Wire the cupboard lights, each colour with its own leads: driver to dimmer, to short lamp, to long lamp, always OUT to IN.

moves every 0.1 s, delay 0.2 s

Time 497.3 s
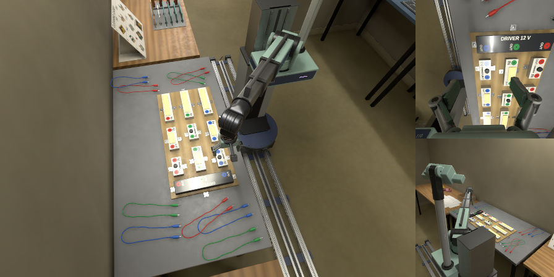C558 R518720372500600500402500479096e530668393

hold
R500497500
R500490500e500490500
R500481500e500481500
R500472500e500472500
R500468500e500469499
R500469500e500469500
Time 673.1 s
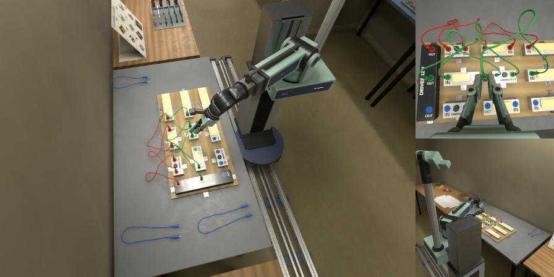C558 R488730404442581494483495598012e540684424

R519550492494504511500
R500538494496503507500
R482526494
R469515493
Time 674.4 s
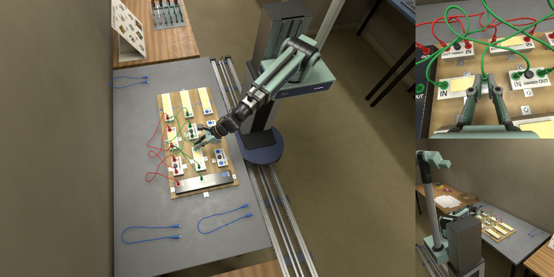C558 R485749398430571492489500599012e542704420

R499508499
R500507499
R500506500
R500505500
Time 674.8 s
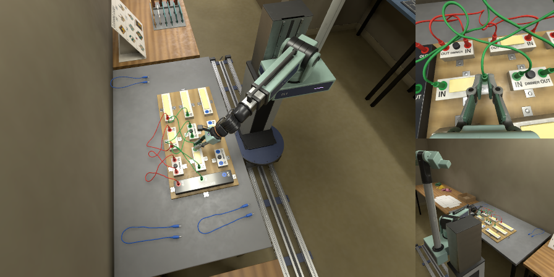C558 R484751398430571492489500599012e542706420

hold
hold
hold
R500504500
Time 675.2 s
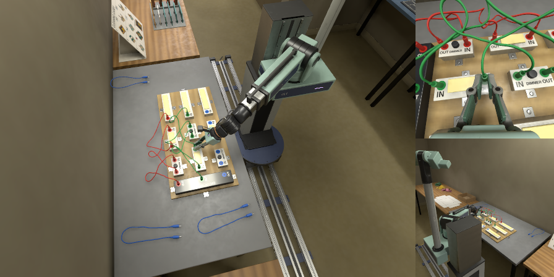C558 R484752398430571492489500599012e542707420

R500508500
R500511500
R500512500
R500512499
R500513499
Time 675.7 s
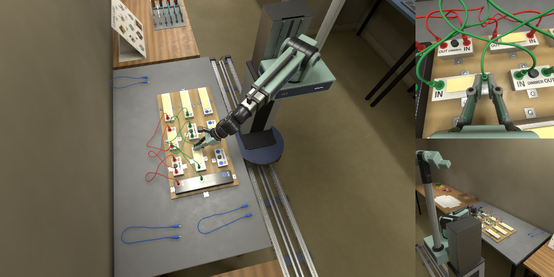C558 R484754398429570492489500599012e542709420

R500513499
R500511500
R500511500500500498500
hold
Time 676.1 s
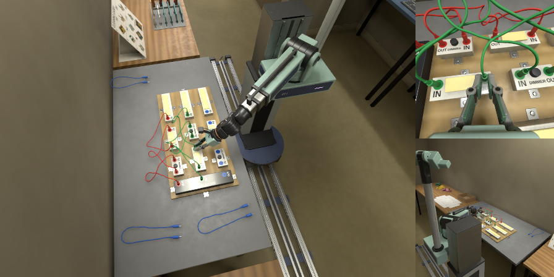C558 R485756398428569492488500599012e542710420

hold
hold
R499504500
R499499500
R499498500
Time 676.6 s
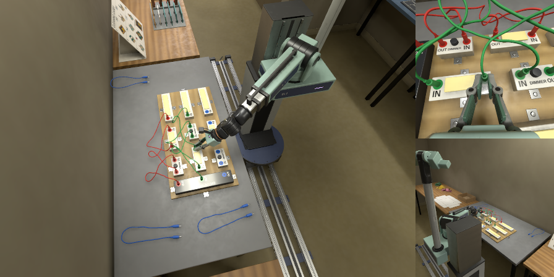C558 R485756398428569491488500599012e543711420

hold
hold
R500498499
hold
